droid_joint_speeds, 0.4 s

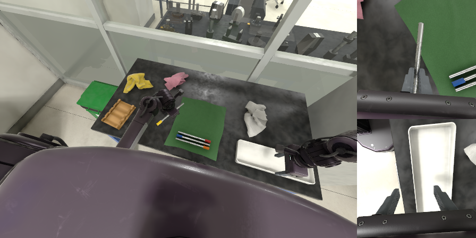R joints -49 110 7 116 -45 -6 36, 329 -388 933, 0 0 -100, 100 -4 0, 71. L joints 1 7 -9 98 -34 -82 8, 485 158 889, 25 0 -97, -57 -81 -15, 9. Torso joints 866. Base. Head 15 62. Camera 117 15 1558, 45 12 -88, 26 -97 0

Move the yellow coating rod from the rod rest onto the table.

[0.00, 0.00, 0.00, 0.00, 0.00, 0.00, 0.00, 0.35, 0.11, -0.11, -0.23, -0.15, -0.22, -0.10, -0.26, 0.94, 0.000, 0.000, 0.000, 0.000, 0.00, 0.00]
